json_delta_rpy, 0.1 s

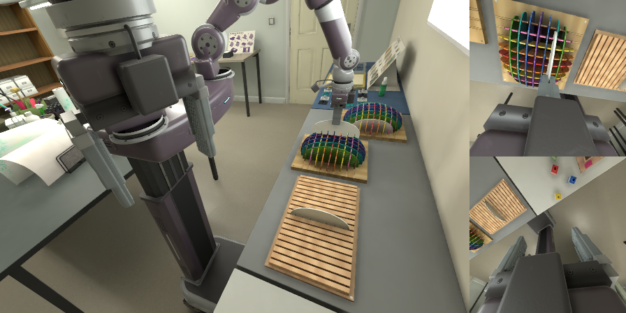R 290 -352 476, 0 0 -100, -43 -90 0, 94. L 467 337 196, 0 -1 -100, -6 -100 1, 2. Base. Camera 451 -490 613, -39 72 -58, 91 39 -13

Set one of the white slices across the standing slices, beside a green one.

{"left": {"position": {"x": 0.7, "y": 22.9, "z": -1.4}, "grip": 0.00}}
